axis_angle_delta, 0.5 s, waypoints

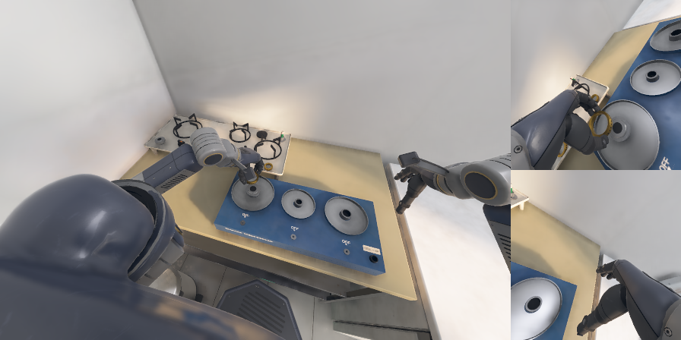R 514 -198 209, 0 0 -100, 100 0 0, 96, tips 15 -12 123, 21 106 124, 4 106 125, -13 107 122, -28 104 102. L 414 222 145, 3 0 -100, -97 25 -2, 46, tips 16 -16 124, 24 -77 126, 6 -77 126, -10 -42 56, -22 -42 51. Base. Head 28 50. Camera 101 36 610, 57 30 -77, 47 -88 0

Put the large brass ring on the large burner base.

right position: 0.0 0.0 0.0; rotation: -1.00 -0.07 -0.03 0.1
left position: -1.3 -1.7 -1.8; rotation: -0.03 0.10 -0.99 3.5; gripper: 3.2; thumb: 0.1 -2.0 -0.4; index: -0.1 1.0 -0.2; middle: 0.0 1.0 -0.2; ring: 0.0 0.0 0.1; little: 0.0 0.0 0.0
base: 0.0 0.0 0.0
head: -0.2 0.0
